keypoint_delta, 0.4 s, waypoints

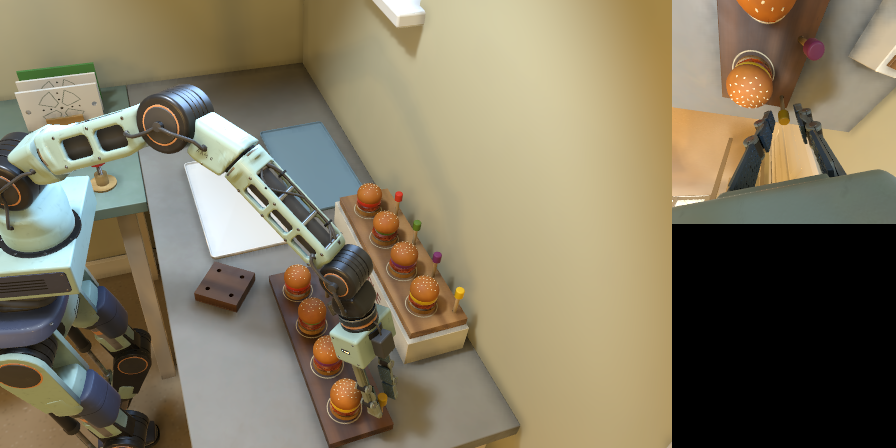R 124 960 572, 28 94 -21, 63 -1 77, 36. Base. Camera 1044, 3 69 73, 100 -4 0

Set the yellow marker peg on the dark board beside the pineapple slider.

R487437509500500501500500501 B500500500
